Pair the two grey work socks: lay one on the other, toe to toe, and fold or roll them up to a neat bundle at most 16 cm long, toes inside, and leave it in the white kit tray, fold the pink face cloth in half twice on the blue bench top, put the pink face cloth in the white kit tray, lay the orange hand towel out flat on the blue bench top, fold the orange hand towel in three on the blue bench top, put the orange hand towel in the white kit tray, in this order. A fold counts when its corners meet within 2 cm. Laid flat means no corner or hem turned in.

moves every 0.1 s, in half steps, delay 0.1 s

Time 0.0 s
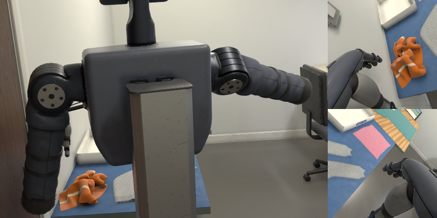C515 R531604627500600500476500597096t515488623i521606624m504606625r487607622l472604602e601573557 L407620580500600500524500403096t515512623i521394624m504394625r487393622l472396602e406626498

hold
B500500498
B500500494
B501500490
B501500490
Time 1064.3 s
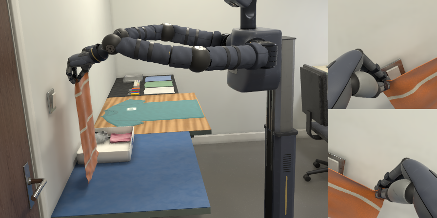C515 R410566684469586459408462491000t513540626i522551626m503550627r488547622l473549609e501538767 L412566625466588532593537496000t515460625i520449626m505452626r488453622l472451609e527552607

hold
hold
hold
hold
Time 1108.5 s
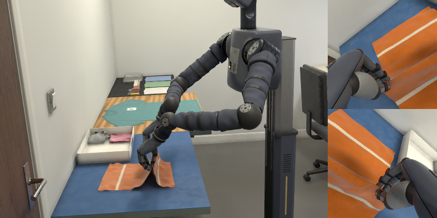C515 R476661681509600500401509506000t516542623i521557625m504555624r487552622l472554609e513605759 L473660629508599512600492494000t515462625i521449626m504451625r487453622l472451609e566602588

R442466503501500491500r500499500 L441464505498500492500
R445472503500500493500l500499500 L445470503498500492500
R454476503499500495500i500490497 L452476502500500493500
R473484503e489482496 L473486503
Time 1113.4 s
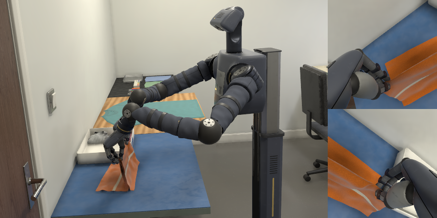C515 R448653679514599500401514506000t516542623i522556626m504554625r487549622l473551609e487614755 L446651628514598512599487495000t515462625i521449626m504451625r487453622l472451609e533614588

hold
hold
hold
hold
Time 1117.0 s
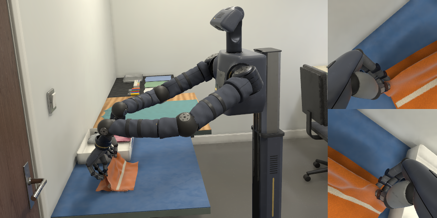C515 R432669681529596497405529510000t516542623i522556626m504554625r487549622l473551609e489615746 L427669630530595509595471490000t515462625i521449626m504451626r487453622l472451609e514615610

L500502500e501524522
Le501522522
R500500500 Le501522522
R498502499 L497502501e496516523
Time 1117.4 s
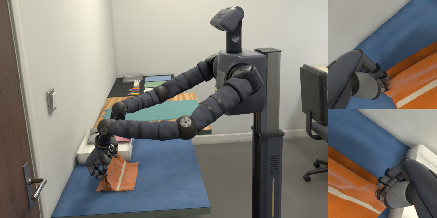C515 R432669681529596497405529510000t516542623i522556626m504554625r487549622l473551609e489615746 L427669630530595509595471490000t515462625i521449626m504451625r487453622l472451609e514620615

R488504500 L488506500e489500523
R479510500 L479510500501500498500
R479514500 L477512500
R481518501 L481516501
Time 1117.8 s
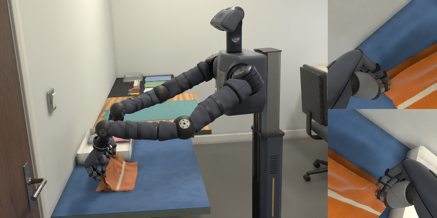C515 R429671680529596497405529510000t516542623i522556626m504554625r487549622l473551609e489614743 L424671630531595509595470489000t515462625i521449626m504451625r487453622l472451609e510617621

R486520501498500499500e501494487 L485518503
R490520501e499492490 L487518502
R492520502e501494491 L491518499498500499500
R493520500e502496489 L491518499
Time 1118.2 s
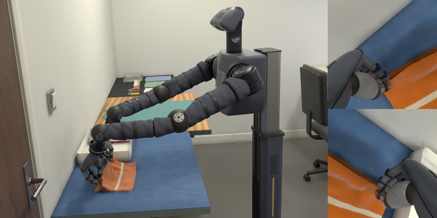C515 R427675681530595497405530510000t516542623i522556626m504554625r487549622l473551609e489613740 L421675630531595509595470489000t515462625i521449626m504451625r487453622l472451609e506612626

R495518501e500498488 L493520500
R495516501501502498500e503496488 L499518502498500499500e472442548
L502510504e479452536
R499502502500500500500 Le493482512
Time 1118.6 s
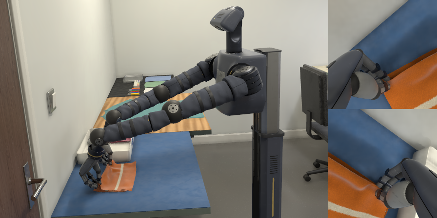C515 R425679681531595497406531511000t516542623i522556626m504554625r487549622l473551609e490612737 L420679630532594509594469489000t515462625i521449626m504451626r487453622l472451609e501602635

R500500500
hold
hold
hold
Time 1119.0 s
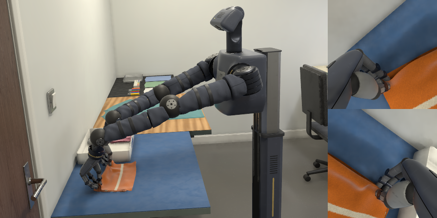C515 R425679681531595497405531511000t516542623i522556626m504554625r487549622l473551609e490612737 L420680630532594509594469490000t515462625i521449626m504451626r487453622l472451609e501602635

R502498501 L500498500
R504490500499500502500 L497490498502500501500e518542473
R509482501499502502500 L502482497501502503500e533578448
R512480500501502503500e489488523 L513484498
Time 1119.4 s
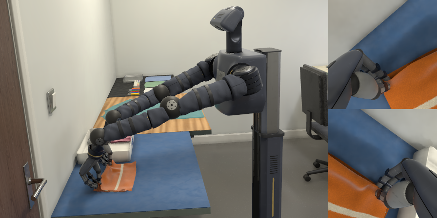C515 R426678681530595496405530511000t516542623i522556626m504554625r487549622l473551609e489612740 L419678630531595509595470489000t515462625i521449626m504451626r487453622l472451609e505610629

R514476499501502503500e488484525 L514478499501502503500
R519468499501502503500 L516470500502504504500
R523458500500504504500 L520460498502504504500
R529450498501502505500 L525454496501502505500
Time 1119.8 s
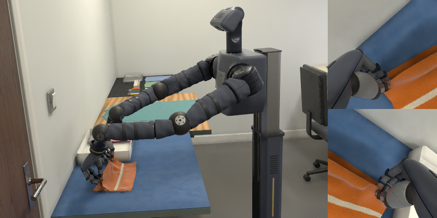C515 R429672680527596496405528513000t516542623i522556626m504554625r487549622l473551609e487609746 L422672630529595508595472487000t515462625i521449626m504451626r487453622l472451609e511619621

R534448497501500505500 L531452495502500508500
R538448494500500507500 L538452494502500508500
R543454493502500508500 L542454495502500508500
R551460493502500508500 L545460494502500508500
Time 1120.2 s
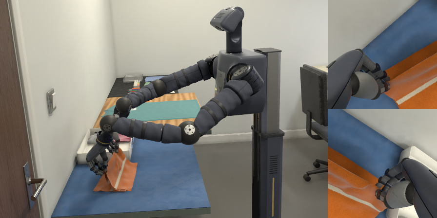C515 R437661679521598496403522514000t516542623i522556626m504554625r487549622l473551609e485607752 L430662629523597509597479486000t515462625i521449626m504451626r487453622l472451609e520627612

R555466493500500507500e495488516 L549468492503500506500
R553472492500500507500 L551472493503500506500
R552478494502500508500 L551476493500502507500
R552486494503500506500 L549482492500500507500
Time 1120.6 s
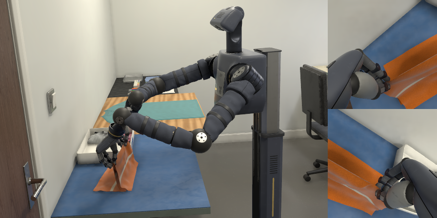C515 R448654678515599497402515514000t516542623i522556626m504554625r487549622l473551609e485605755 L440655627516598510598485486000t515462625i521449626m504451626r487453622l472451609e531632604

R550494494501500505500 L545490494501500505500
R543502493501500505500 L541494494502500504500
R536506493 L535498495502500504500
R531510495501500503500 L530500497501500503500
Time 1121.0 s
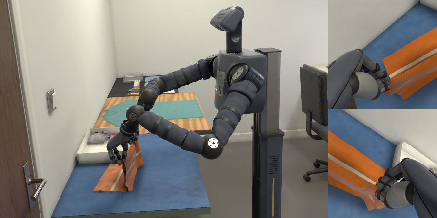C515 R458653677510600498401510514000t516542623i522556626m504554625r487549622l473551609e485607755 L450653626512599511599490486000t515462625i521449626m504451626r487453622l472451609e539635599

R523512497 L523502497
R512508500 L513500498
R503502499
hold
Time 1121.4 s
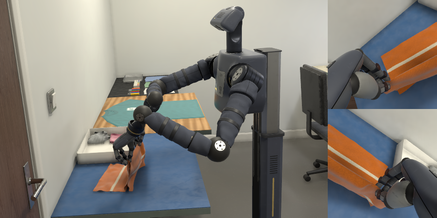C515 R462655676509600498401509514000t516542623i522556626m504554625r487549622l473551609e486609754 L454653625511599511599491486000t515462625i521449626m504451626r487453622l472451609e542636598

hold
hold
hold
hold
R485498503499498497500 L485500503
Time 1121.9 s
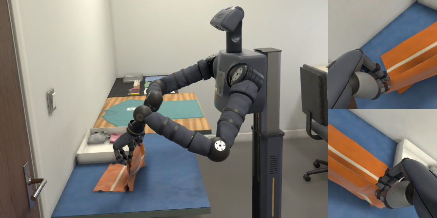C515 R462655676509600499401509514000t516542623i522556626m504554625r487549622l473551609e486609754 L454653625511599511599491486000t515462625i521449626m504451626r487453622l472451609e542636598

R469498505e496488507 L471502506499500497500
R458500508500498496500e494484506 L463504508
R458502508499498495500 L462506510499500497500
R459502506499500495500 L461506507500498496500
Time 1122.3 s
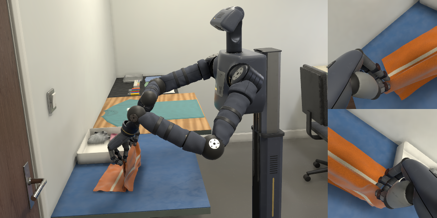C515 R454655677512599498402512513000t516542623i522556626m504554625r487549622l473551609e485606755 L446654627513599511598488486000t515462625i521449626m504451626r487453622l472451609e535634601

R462504506 L462506506499498495500
R463506504499500497500 L464510507
R466506503499500497500 L467510504499500497500
R480504502 L480506502
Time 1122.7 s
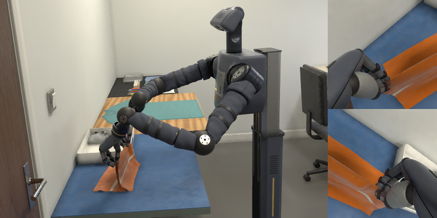C515 R446656678515599498402515513000t516542623i522556626m504554625r487549622l473551609e485606754 L439656628517598511598485487000t515462625i521449626m504451626r487453622l472451609e528631606

hold
L502498501499500502500
hold
hold
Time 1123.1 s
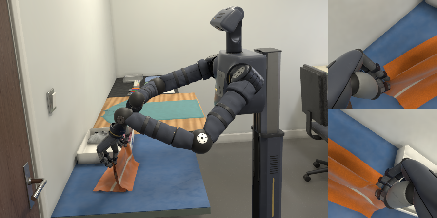C515 R446656678515599498402515513000t516542623i522556626m504554625r487549622l473551609e485606754 L438656628516598510598485487000t515462625i521449626m504451626r487453622l472451609e527631606

hold
hold
hold
R485512503499500497500 L485510503501500498500
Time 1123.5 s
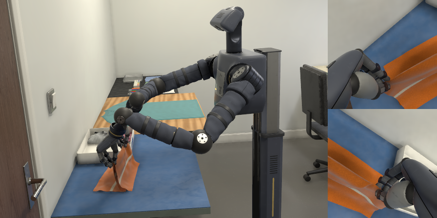C515 R445656678515599498402515513000t516542623i522556626m504554625r487549622l473551609e485606754 L438656628516598510598485487000t515462625i521449626m504451626r487453622l472451609e527631606

R470524503500500496500 L467522504500500496500
R462532506500500496500 L458528505499500495500
R462534506499500495500 L458532505498500496500
R467536504 L463532504499500497500
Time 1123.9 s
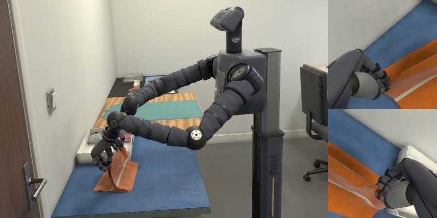C515 R438663679519598498403519513000t516542623i522556626m504554625r487549622l473551609e485608752 L430662629520597510597481487000t515462625i521449626m504451626r487453622l472451609e521627612

R475536504499500497500 L467532504499500497500
R477536503499500497500 L470536503499500497500
R480538502499500497500 L474538505498500496500
R485534503499500497500 L479534504
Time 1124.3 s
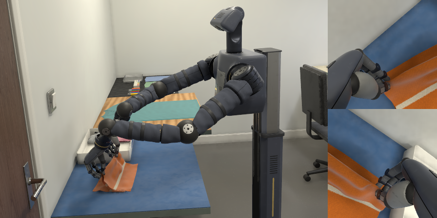C515 R433671680522598497403522513000t516542623i522556626m504554625r487549622l473551609e487611748 L423670630524597509597478487000t515462625i521449626m504451626r487453622l472451609e514623619

R489528503 L485528503498498499500
R493524500498500499500 L490526501
R496522500 L491522499500500500500
R497522501501500498500e503500490 L493524500501500498500
